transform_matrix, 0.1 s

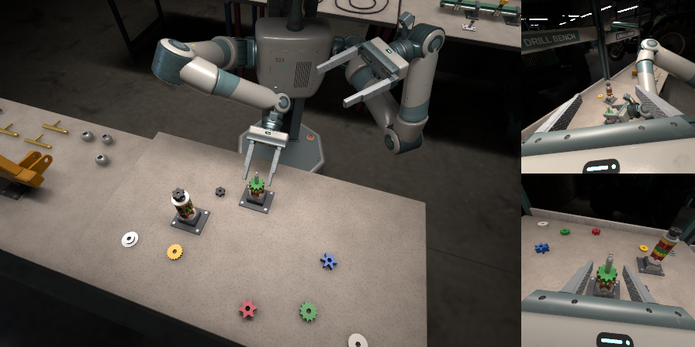R 628 -152 129, 82 -27 -50, -31 -95 0, 71. L 527 50 420, 34 -90 -26, -93 -36 1, 128. Base. Camera 1107 -151 872, -56 1 -83, 2 100 0
right matrix: 0.474 -0.310 0.824 0.628 -0.157 -0.951 -0.267 -0.152 0.867 -0.003 -0.499 0.129; gripper: 0.071
left matrix: 0.106 -0.933 0.343 0.527 -0.238 -0.359 -0.903 0.050 0.966 0.014 -0.260 0.420; gripper: 0.128
base: 0.000 0.000 0.000

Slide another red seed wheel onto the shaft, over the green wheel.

right matrix: 0.474 -0.309 0.824 0.620 -0.156 -0.951 -0.267 -0.148 0.866 -0.002 -0.499 0.185
left matrix: 0.105 -0.933 0.344 0.526 -0.238 -0.359 -0.902 0.051 0.966 0.013 -0.259 0.420
